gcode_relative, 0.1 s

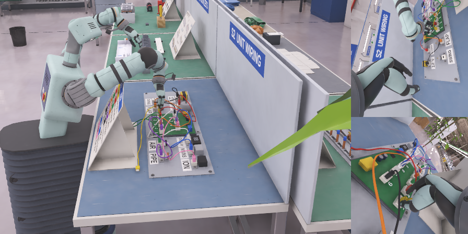R 501 -107 860, -9 3 -100, -25 -97 -1, 11, tips 13 22 104, 13 56 105, 6 36 59. L 491 239 1082, 37 19 -91, -53 85 -3, 17, tips 12 -19 104, 13 -60 105, 5 -36 62. Base. Camera -53 -1879 1660, 30 86 -42, 94 -34 -2

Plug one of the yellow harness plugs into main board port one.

T1 G91 G1 X0.8 Y-6.4 Z23.0 A1.8 B-3.3 C0.2 S18.9
T2 G91 G1 X0.0 Y0.0 Z0.0 A0.0 B0.0 C0.0 S17.1
